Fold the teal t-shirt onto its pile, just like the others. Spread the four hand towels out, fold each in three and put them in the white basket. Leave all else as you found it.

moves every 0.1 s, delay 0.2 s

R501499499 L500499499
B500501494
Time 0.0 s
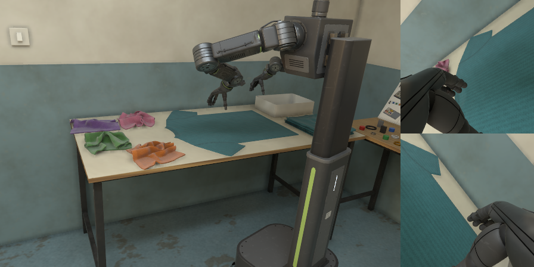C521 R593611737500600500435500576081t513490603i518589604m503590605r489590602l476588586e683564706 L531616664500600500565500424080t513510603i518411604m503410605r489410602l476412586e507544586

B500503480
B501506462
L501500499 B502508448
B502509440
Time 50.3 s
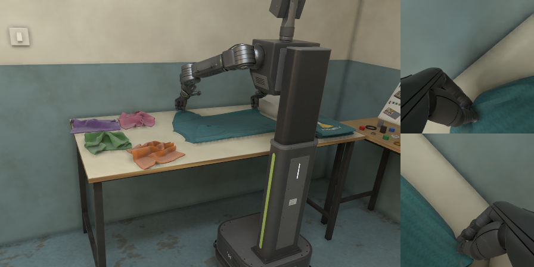C521 R600652787500600500450500587000t512533605i518543606m501541605r490539602l477540592e672597722 L481651754500600500549500413000t511469606i514456606m503457606r489462602l477460592e492576664

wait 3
L500499499
R500498498 L501497498501500500500
R501496497502501501500 L503490494502500501500
R503493494503501501500 L505481489503500502500e487490487
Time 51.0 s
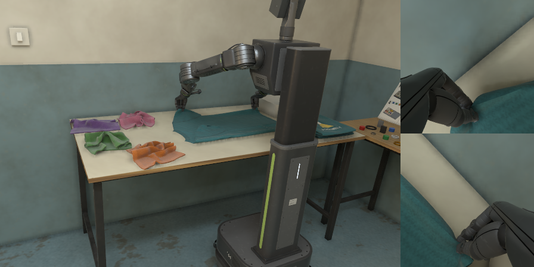C521 R600652787500600500450500587000t512533605i518543606m501541605r490539602l477540592e672597722 L481650754500600500549500413000t511469606i514456606m503457606r489462602l477460592e491575664

R505490492505501502500 L508473483505500502500e481486479
R506487489506501503500 L511468478505501502500
R506487488506501503500 L513467474506501502500
R506488488506501503500 L514468472506501503500
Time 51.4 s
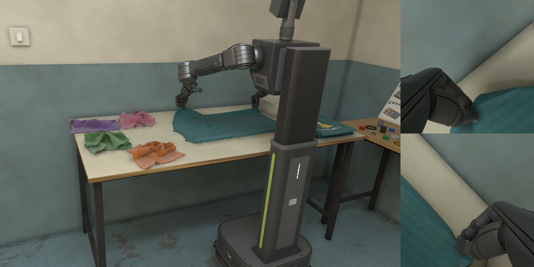C521 R601649786499600503451497587000t512533605i518543606m501541605r490539602l477540592e676597720 L483644751498600504549504413000t511469606i514456606m503457606r489462602l477460592e486572657

R506490488506501503500 L515471470506501503500
R506491488506501503500 L516473468506501503500
R506492487506501503500 L517475466506501503500
R506493486506501503500e514498490 L518477464506501502500
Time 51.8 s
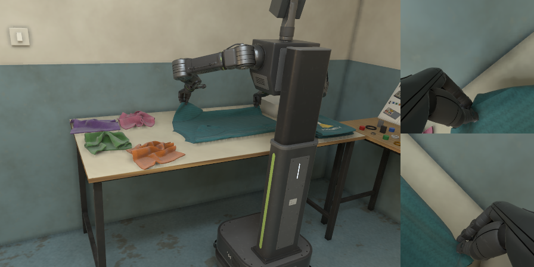C521 R603646782496599510453489587000t512533605i518543606m501541605r490539602l477540592e681597717 L487634742495599511548512413000t511469606i514456606m503457606r489462602l477460592e480568646

R507494486506501503500 L519479462506501502500
R507495486506501503500 L520481461506501503500
R507496486506500503500 L521485460506501503500
R507497486507500503500 L521490460506501503500
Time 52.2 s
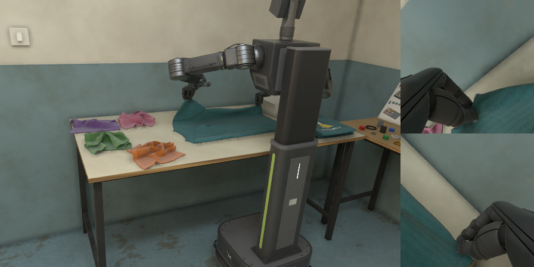C521 R605644778492598517454482587000t512533605i518543606m501541605r490539602l477540592e686596713 L493627731492598518546519414000t511469606i514456606m503457606r489462602l477460592e477567635

R507499486507500503500 L520496460506501503500e497497472
R507500485507500503500 L520500460507500503500
R507502485508500504500 L521505459507500503500
R508503484508500504500 L522507459507500503500
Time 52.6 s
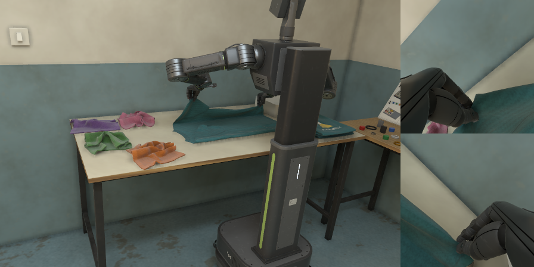C521 R607643774489596524455474585000t512533605i518543606m501541605r490539602l477540592e690597708 L499624719488596525545527415000t511469606i514456606m503457606r489462602l477460592e476566625

R508504485508500504500 L521510458507500503500
R508504484508500504500 L521512459508500503500
R507505485508500504500 L520514461508500504500
R506505486508500504500 L519516463508500504500
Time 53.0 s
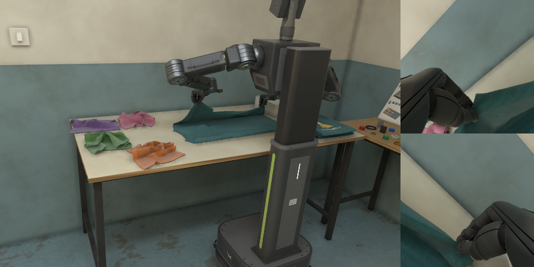C521 R609644770485593532456464583000t512533605i518543606m501541605r490539602l477540592e693598701 L506626706484593532544536417000t511469606i514456606m503457606r489462602l477460592e477568617

R506507487508500503500 L518518466508500504500
R506508488508500503500 L517521468508500503500
R506509489508500503500m503491495e500510476 L516525470507500503500
R505510490507500504500 L515529472507500503500
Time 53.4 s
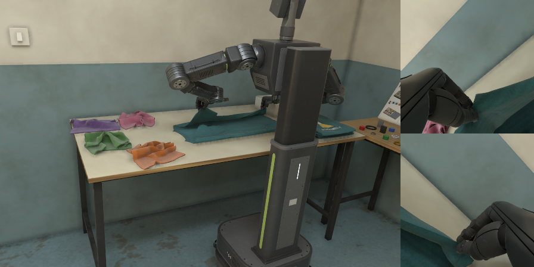C521 R611646766481589540458455579000t512534605i518543606m502541605r490539602l477540592e695601693 L512631695480589541542545421000t511469606i514456606m503457606r489462602l477460592e479572612

R505511491507500504500 L514534473507500503500e514527490
R505512491507500503500 L513536475507501503500e517529486
R504511492506500502500 L511533479506500503500e517527485
R503509493505500502500 L508526485504500502500e515522488
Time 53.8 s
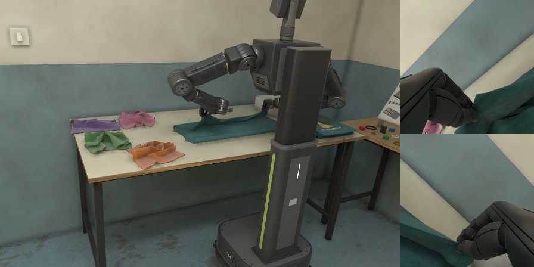C521 R613649763477585547460447575000t512534605i518543606m502541605r490539602l477540592e694605685 L517641686477585548540553425000t511469606i514456606m503457606r489462602l477460592e483580609

R502506496 L505516491
hold
L501502498
hold
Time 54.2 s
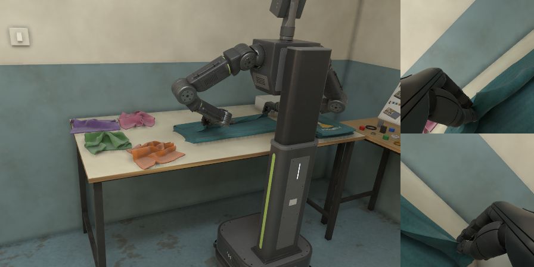C521 R614652761475582551461443572000t512534605i518543606m502541605r490539602l477540592e692608679 L519649682475582551539557428000t511469606i514456606m503457606r489462602l477460592e487586606

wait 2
R501501499499501499500 L500502500
R501503500 L499504501499500500500
R501504500498500499500 L499506502498500499500e503503497
R500504500498500499500 L499506502e503503495
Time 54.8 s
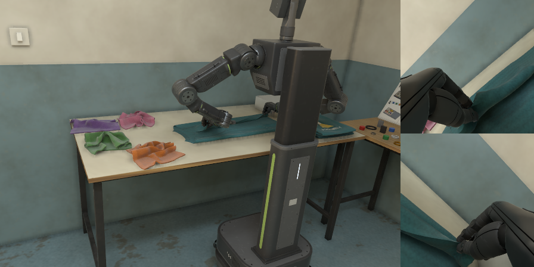C521 R614652761476582551461443573000t512534605i518543606m502541605r490539602l477540592e692608680 L519650682475582551539557428000t511469606i514456606m503457606r489462602l477460592e487586606

R500503499498500499500 L500505501498500499500
hold
hold
hold
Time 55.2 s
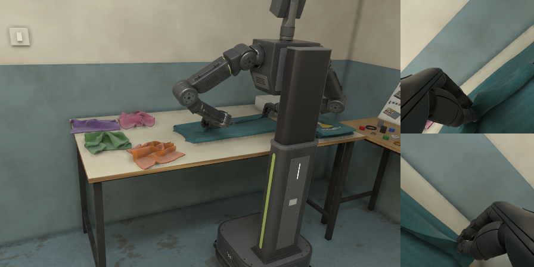C521 R614653761477584550461445574000t512534605i518543606m502541605r490539602l477540592e692607681 L519652682476584549539555426000t511469606i514456606m503457606r489462602l477460592e488587605

hold
R501499499499500500500i498480490l499501500 L500499499499500500500t503477491
R501499499498500499500t504523488i499489495m502496497r499505500l500502500 L501499498498500499500t503485494i503507497m500501498r499495501l499496500e500499496
R501500499496500499500t502503497i500505500m502508500r499511501l498512501 L501499498497500498500t502500498i503496500m500491500r499489501l497485501e501498494
R501500498496500498500t501488500i499514500m501515501r499518500l499518500 L501500498496500498500t501510499i502487500m500489500r500483500l499482501e501498494
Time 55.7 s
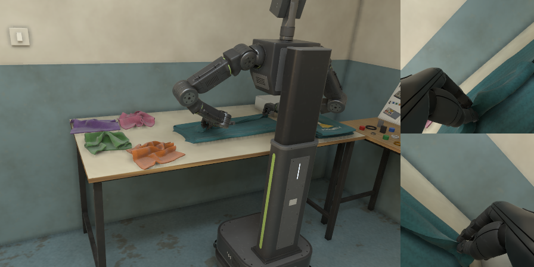C521 R614653761477584549461446575000t512534605i518543606m502541605r489539602l477540592e692607681 L519652682477584548540554426000t512469605i515456606m503456606r489461602l477459592e488587605

R501500498495500498500t500485500i499515500m501513500r500512500l500515500 L501500498495500498500t500513499i501486499m500486499r500488500l501485500
R501500498495500497500t500484501i499512499m501512500r501506499l501508499 L501500498495500498500i501488499m500491499r501494499l502492499
R501500498495500498500t500493500i500505499m501505499r501505500l501505499 L501500498495500498500t500505500i501495500r501494499
R501500498496500498500t500498500i500501499m500502500 L501499498496500498500i500499500m500499500
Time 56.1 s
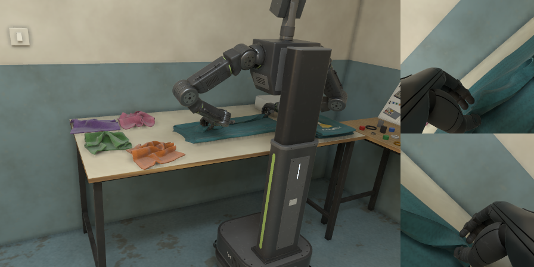C521 R614654761479587544459451577023t513521604i518558606m503556605r489555602l476557592e694605685 L519652682479587544541549423024t513479604i517442605m503442605r489446603l476441593e488586603

Rt500501500i500499500
hold
hold
hold
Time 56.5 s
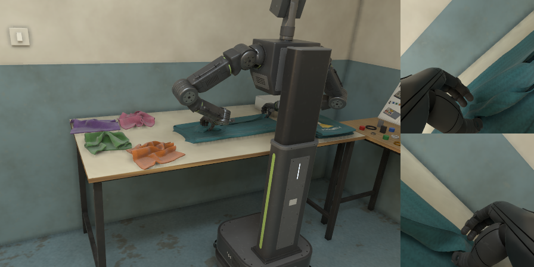C521 R614654760481589541458455579026t513520604i518559605m503559605r489559603l477560592e694603687 L519652681480589541542545421026t513481604i518441605m503441605r490441602l477440592e487585603

hold
R501500497495500498500 L502501496496500498500
R503501493491500496500 L504501493491500496500
R505502490485500493500 L507502490485500493500
R507503486482500492500 L509502488482500492500
R509503484481500491500 L510501486481500491500
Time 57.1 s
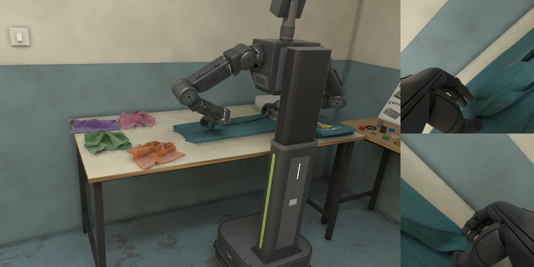C521 R615654759483592536457460581026t513520604i518558605m503559605r489559603l477560592e696601691 L520652680483592536543540419026t513481604i518441605m503441605r490441602l477440592e486584603

R509502482482499492500 L510500484482500492500
R510500481483499492500 L510499484483500492500
R510499481484499493500 L510498484485500493500
R510499481487500494500 L509497484487500494500
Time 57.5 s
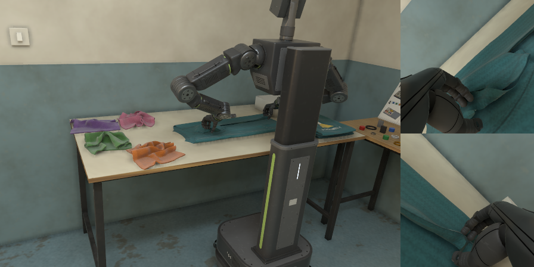C521 R618656754492598517455482587026t513520604i518558605m503559605r489559603l477560592e699595698 L523653675492598517546518413026t513481604i518441605m503441605r490441602l477440592e485581603

R509499481489500495500 L508496484489500495500
R508494483 L507492486
R507487484496500498500e510485504 L506486487
R507474485e513478506 L505479489
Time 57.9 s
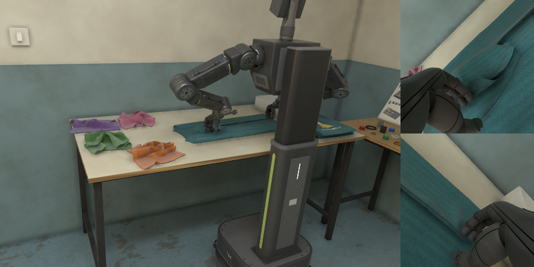C521 R621656747499600502454498589026t513520604i518558605m503559605r489559603l477560592e701590700 L526652670499600502547502412026t513481604i518441605m503441605r490441602l477440592e484579603

R506464486 L503481492
R505469490 L502488496
hold
R501493498
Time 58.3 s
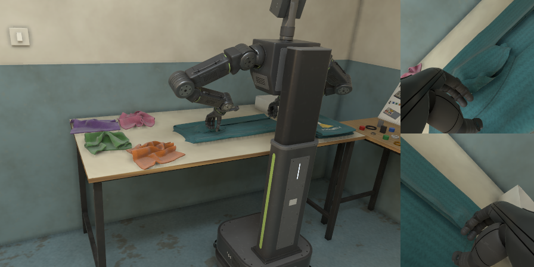C521 R623647743500600500454500589026t513520604i518558605m503559605r489559603l477560592e705583702 L528647667500600500547500412026t513481604i517441605m503441605r490441602l477440592e483576602

hold
hold
R500499499
R501499498500498500500t500494500i500506500m500506500r500506500l500506500 L501498504500503500500t500506500i500494500m500494500r500494500l500493500
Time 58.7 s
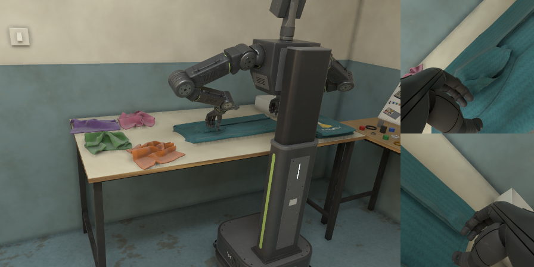C521 R624644742501600500454500589026t513520604i518558605m503559605r489559603l477560592e706582702 L528646667500600500547500412026t513481604i518441605m503441605r490441602l477440592e483576602

R502497496500493500500t500493500i500507500m500507500r500507500l500507500 L502495512500507500500i500493500m500493500r500493500
R504496493500488500500l500506500 L504490522500512500500
R506494491500483500500 L507485531500516499500t500503500
R507493489500479501500 L508482537500520500500
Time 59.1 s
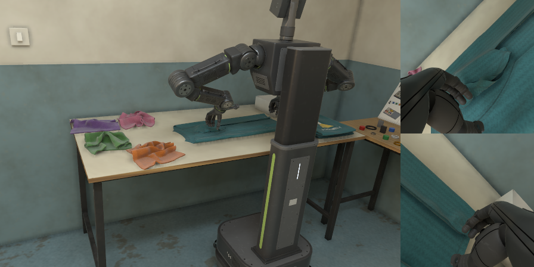C521 R624644741501600500448500586038t513514604i518565605m503565605r489565603l477567592e707579703 L529645670500600500541500409038t513486604i518435605m503435605r490434602l477433592e482576603

R508493488500477501500 L510482541500522500500
R508494488500477500500 L511484542500522500500
R508495488500477500500 L512488542500522499500e496503531
R508497488500477500500 L512491542500523499500
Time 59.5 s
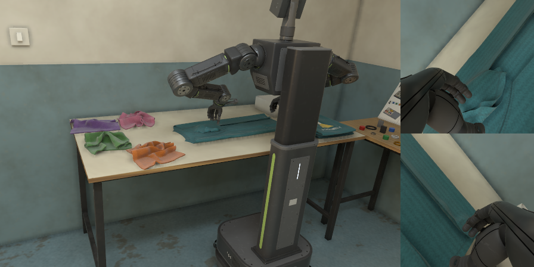C521 R626642738500600500429500571040t513513604i518565605m503565605r489566603l477567592e710568705 L531640683500600500519500402040t513487604i518434605m503434605r490434602l477433592e481577610

R508498488500477500500 L513495542500523500500
R508499488500477500500 L514497541501523500500
R509499487500477500500 L515498541501523500500
R509500487499477500500 L515498541501523499500
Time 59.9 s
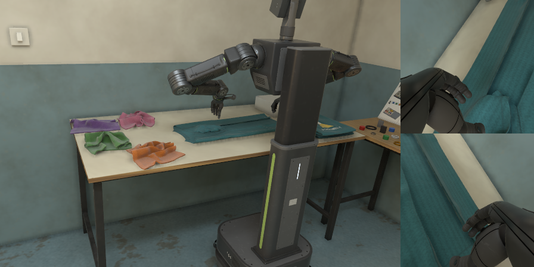C521 R629641734501600501413500550040t513513604i518565605m503565605r489566603l477567592e712560707 L535638696500600499494499400040t513487604i518434605m503434605r490434602l477433592e481579621

R508500488500477500500 L515499541501523499500
R508500488500477500500 L516499541501523500500
R508500488500477500500 L517499541501523500500
R508500488500477500500 L518499541501523500500
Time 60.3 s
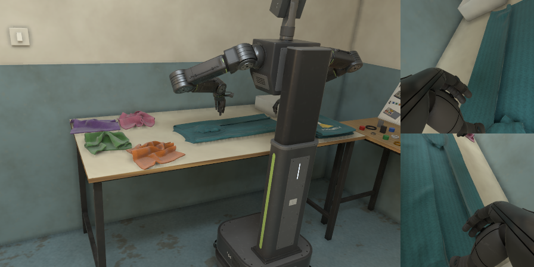C521 R632641731501600500404501526040t513513604i518565605m503565605r489566603l477567592e712555707 L540638710500600499468500405040t513487604i518434605m503434605r490434602l477433592e482580634

R508500488500477500500 L518499541500523500500
R508500487500477500500 L519500541500523500500
R508501487500477500500 L520500542501523500500
R508502487500477500500 L521500541501523499500
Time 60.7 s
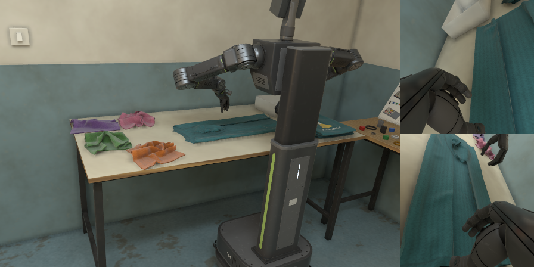C521 R635642727501600501400501501040t513513604i518565605m503565605r489566603l477567592e712553707 L546638724500600499445499417040t513487604i518434605m503434605r490434602l477433592e485579649

R507502487500477501500 L521500541501523499500
R507502487499477501500 L521500541501523500500
R507503487499477500500 L522500541501523500500
R507503488500479500500 L522500537501522500500
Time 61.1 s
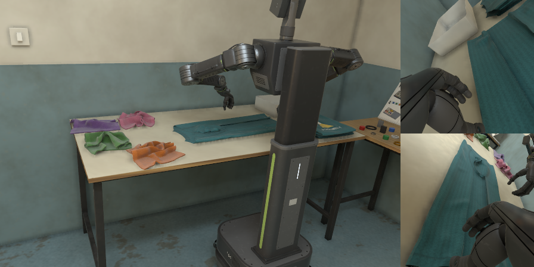C521 R637643723500600501403500476040t513513604i518565605m503565605r489566603l477567592e712553707 L552639738500600499425500434040t513487604i518434605m503434605r490434602l477433592e493577664

R506503490500482500500 L519500530501518499500
R504502492500487500500 L514500520501513499500
hold
L503499503
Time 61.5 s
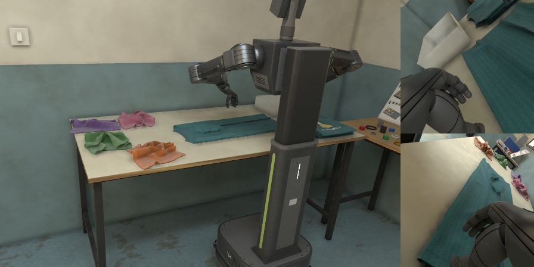C521 R639644720500600500410500456040t513513604i518565605m503565605r489566603l477567592e712555707 L558639749501600499413500451040t513487604i518434605m503434605r490434602l477433592e503579676

L500499500
R500499499
hold
hold
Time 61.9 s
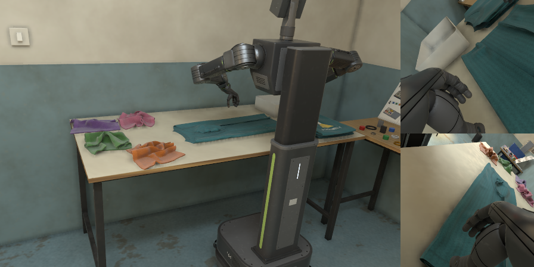C521 R639644720500600500412500453040t513513604i518565605m503565605r489566603l477567592e712556707 L559639750501600500411501454040t513487604i518434605m503434605r490434602l477433592e505579677

R499499499
R498499498 B500498500
R496499498 B499497500
R495500498 B499496500
R494500497 B499495500
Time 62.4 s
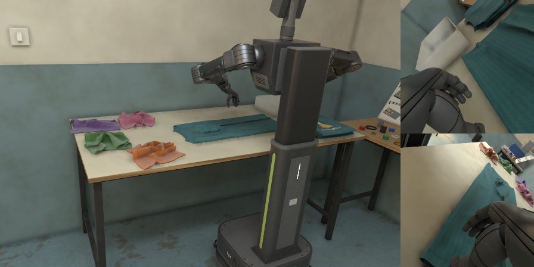C521 R640644720500600500412500453040t513513604i518565605m503565605r489566603l477567592e712556708 L560639750501600500411501454040t513487604i518434605m503434605r490434602l477433592e506579677

R492499496 B499493500
R490499496 B499492500
R489499496 B499491500
R488499496 B498490500
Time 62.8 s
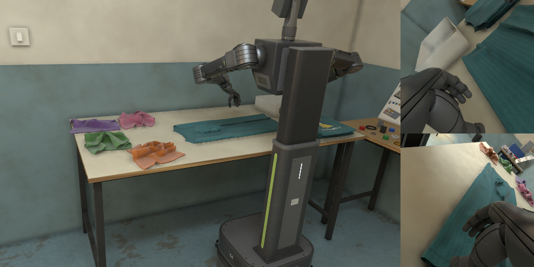C521 R640644720500600500412500453040t513513604i518565605m503565605r489566603l477567592e715558708 L562639751501600500411501454040t513487604i518434605m503434605r490434602l477433592e508579678

R487499496 B498489500
R486499495 B498489500
R484500494 B498488500
R483500494 B497487500
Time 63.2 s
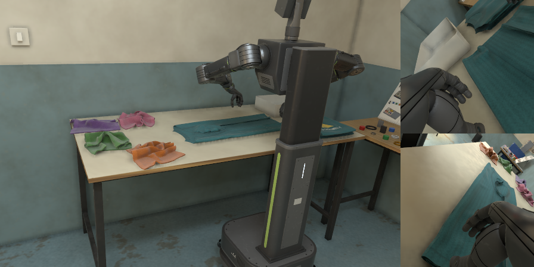C521 R640644720500600500412500453040t513513604i518565605m503565605r489566603l477567592e718562710 L567639752501600500411501454040t513487604i518434605m503434605r490434602l477433592e512579679

R482499494 B497486500
R482499494 B498485500
R481499494 B498484501
R480500494 B497484501
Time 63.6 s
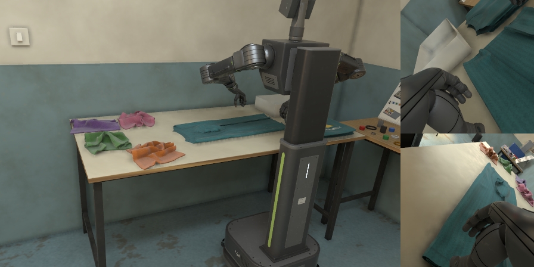C521 R641644720500600500412500453040t513513604i518565605m503565605r489566603l477567592e722567712 L572639754501600500411501454040t513487604i518434605m503434605r490434602l477433592e518579681

R479500494 B497484500
R478499492 B497484500
R478499493 B497483500
R478499493 B497483500
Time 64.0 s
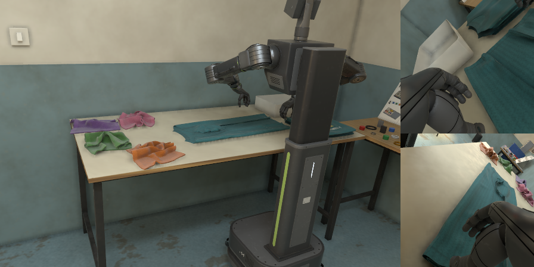C521 R641644720500600500412500453040t513513604i518565605m503565605r489566603l477567592e726573714 L579639756501600500411501453040t513487604i518434605m503434605r490434602l477433592e525579682

R478499493 B497483500
R478499493 B497483500
R477499493 B497482500
R478499493 B497483500
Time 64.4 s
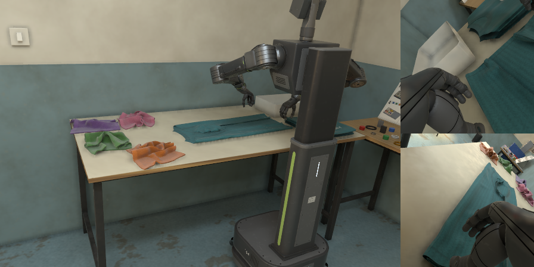C521 R641644720500600500412500453040t513513604i518565605m503565605r489566603l477567592e729580717 L586639758501600500412501453040t513487604i518434605m503434605r490434602l477433592e532579684

R479499493 B497483500
R479499493 B497484500
R479499493 B497484500
R479500493 B497484500
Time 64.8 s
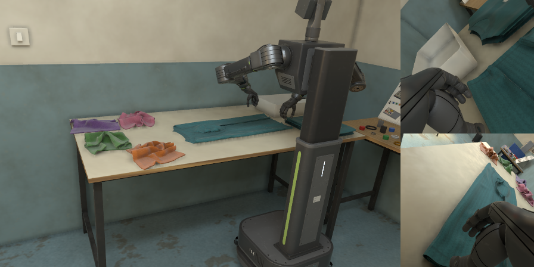C521 R641644720500600500412500453040t513513604i518565605m503565605r489566603l477567592e731587720 L593639760501600500411501453040t513487604i518434605m503434605r490434602l477433592e539579686

R480499494 B498485500
R481499494 B498486501
R482499495 B498486500
R482499494 B497487500
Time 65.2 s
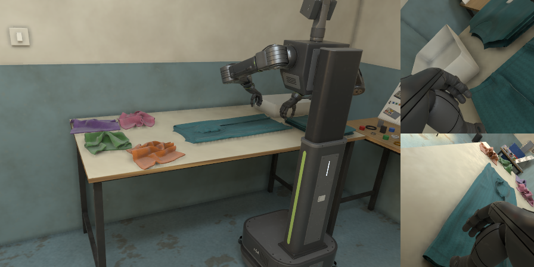C521 R641644720500600500412500453040t513513604i518565605m503565605r489566603l477567592e732592722 L599639762501600500412501453040t513487604i518434605m503434605r490434602l477433592e545579688

R485499495 B498488500
R486500494 B498489500
R486500495 B498490500
R488500496 B498491500
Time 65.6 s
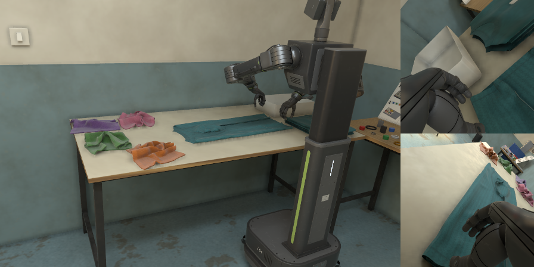C521 R641644720500600500412500453040t513513604i518565605m503565605r489566603l477567592e733596724 L604639763501600500412501453040t513487604i518434605m503434605r490434602l477433592e550579690

R489499496 B499492500
R490499496 B499493500
R491499497 B499494500
R493499497 B499495500
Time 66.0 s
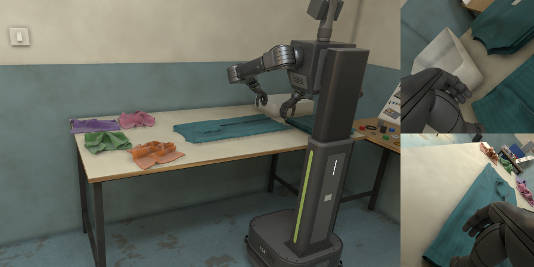C521 R640644720500600500412500453040t513513604i518565605m503565605r489566603l477567592e733598725 L608639764501600500412501453040t513487604i518434605m503434605r490434602l477433592e554579691

R495499497 B499496500
hold
R498500498
hold
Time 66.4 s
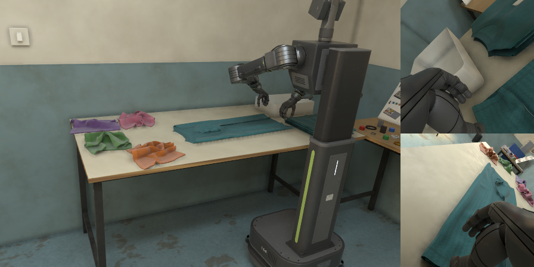C521 R640644720500600500412500453040t513513604i518565605m503565605r489566603l477567592e733599726 L609639764501600500412501453040t513487604i518434605m503434605r490434602l477433592e555579691

hold
hold
hold
R500503498 L502506501
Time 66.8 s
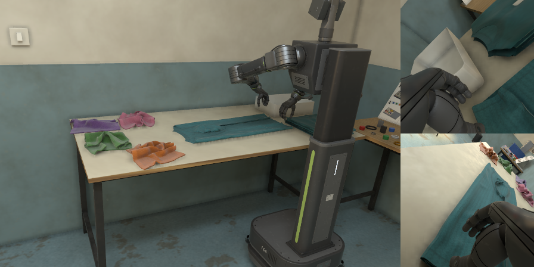C521 R640644720500600500412500453040t513513604i518565605m503565605r489566603l477567592e733600726 L609639764501600500412501453040t513487604i518434605m503434605r490434602l477433592e555579691

R499508498 L504514503
R499511498 L506520504
R499512498 L507522505
R499512498 L506522505500500501500
R498511498 L506520504
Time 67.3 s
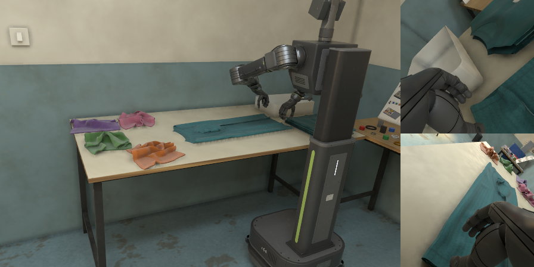C521 R640646720500600500412500453040t513513604i518565605m503565605r489566603l477567592e732601725 L610643766501600500411501453040t513487604i518434605m503434605r490434602l477433592e559582692

R499508498 L504515502
hold
hold
L500500499501500500500
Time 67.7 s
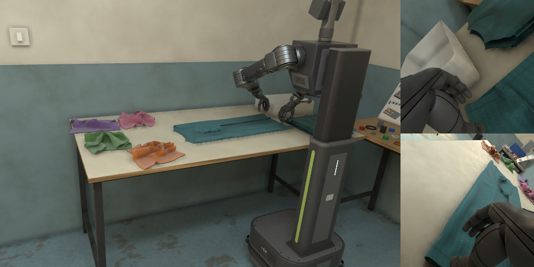C521 R639650719500600500412500453040t513513604i518565605m503565605r489566603l477567592e732601724 L612650767500600499411500454040t513487604i518434605m503434605r490434602l477433592e563584694

hold
L500499499
R499503498 L500502499
R498508497 L499507499
R498514496 L498513499
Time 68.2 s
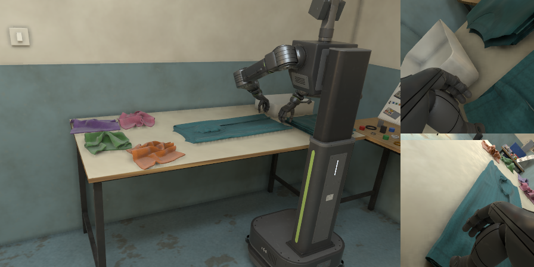C521 R639650719500600500412500453040t513513604i518565605m503565605r489566603l477567592e732602724 L612650767500600500411500453040t513487604i518434605m503434605r490434602l477433592e563584693

R498517495 L497517499
R498517496 L497517499
R499515497 L498515499
R499511498 L500511499
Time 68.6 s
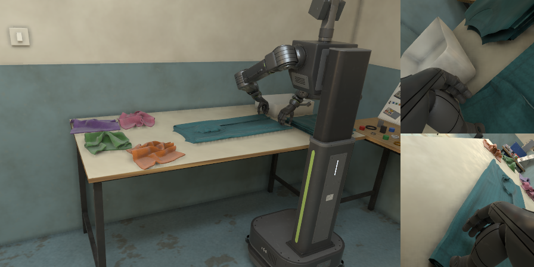C521 R639655718500600500412500453040t513513604i518565605m503565605r489566603l477567592e731603723 L611655768500600500411500453040t513487604i518434605m503434605r490434602l477433592e566587693

R500507498 L500507499
R500504499
hold
hold
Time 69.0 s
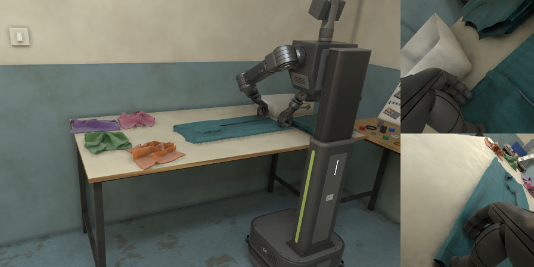C521 R638658718500600500412500453040t512513604i518565605m503565605r489566603l477567592e730604722 L611658768500600500411500454040t513488604i518434605m503435605r490434602l477433592e567588693

Lt500499500m500499501
R500501499m500501500
hold
Rt500503500i500498500m500498500r500497500l500497500 Lt500497500i500503500m500502500r500502500l500501500
Rt500505500i500495500m500496500r500494500l500495500 Lt500495500i500505500m500505500r500505500l500503500
Rl500495500
Rt500505500i500495500m500496500r500494499l500495500 Lt500495500i500504500m500505500r500505500l500503500
Rt500504500i500495500m500496500r500494500l500495500 Lt500496500i500504500m500504500r500504500l500503500
